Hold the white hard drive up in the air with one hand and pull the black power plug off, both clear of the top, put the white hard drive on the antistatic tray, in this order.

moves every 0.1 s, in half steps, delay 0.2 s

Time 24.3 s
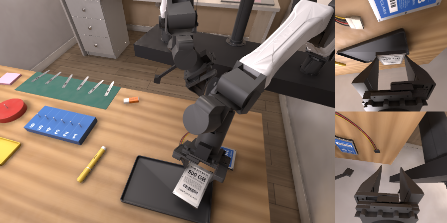C549 R529605365562578495511497599049 L517620294473581448587496450069

hold
hold
L490502496
L488512496496498506500
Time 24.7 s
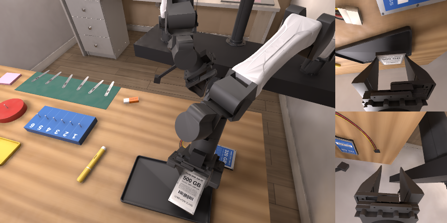C549 R529605365562578495511497599049 L516621293474581447588496452069

L488520498
L492526501497500503500
L495528504498500501500
L497526503500500500510
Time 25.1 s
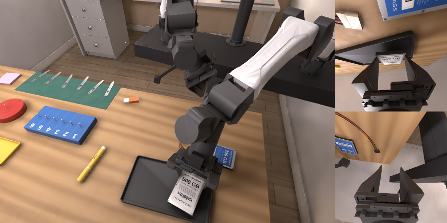C549 R529605365562578495511497599049 L515626294474580446588497452069

L496514502
hold
hold
L502510504501500497500
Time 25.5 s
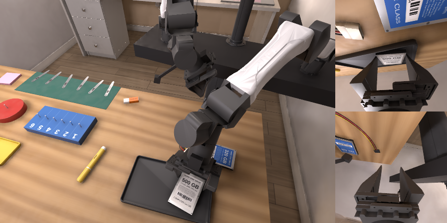C549 R529605365562578495511497599049 L515628294473580446588497452075

hold
hold
hold
L500486504
L500462504
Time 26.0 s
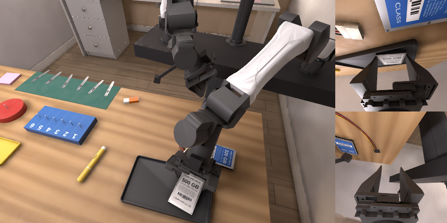C549 R529605365562578495511497599049 L515629294474580446588497453075

L506442509
L509426516500500500500
L512414530
L516414539497500503500
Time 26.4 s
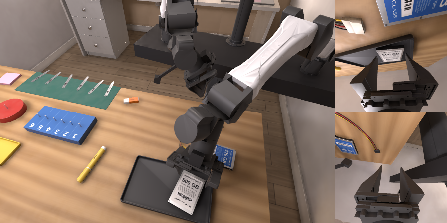C549 R529605365562578495511497599049 L517623296475581447588496452075

L518430540497500503500
L518450534
L513474521
L508490510
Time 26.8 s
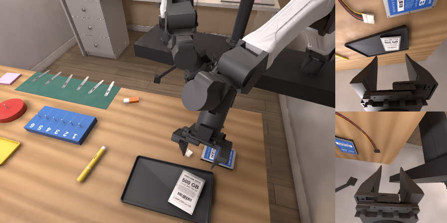C549 R529605365562578495511497599049 L519608302473580446588497452075

hold
hold
hold
hold
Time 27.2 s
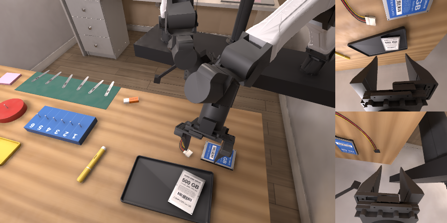C549 R529605365562578495511497599049 L521607304474580447588497452075

hold
hold
hold
hold
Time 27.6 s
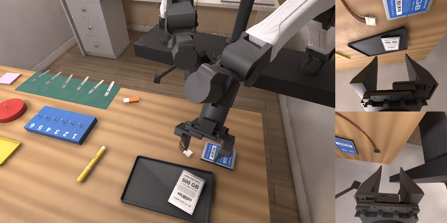C549 R529605365562578495511497599049 L521607304474580447588497452075

hold
hold
hold
hold
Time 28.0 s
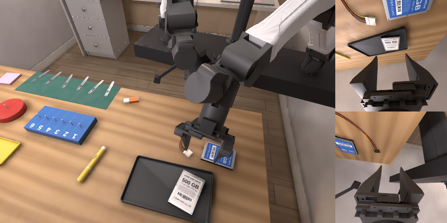C549 R529605365562578495511497599049 L521607304474580447588497452075

done
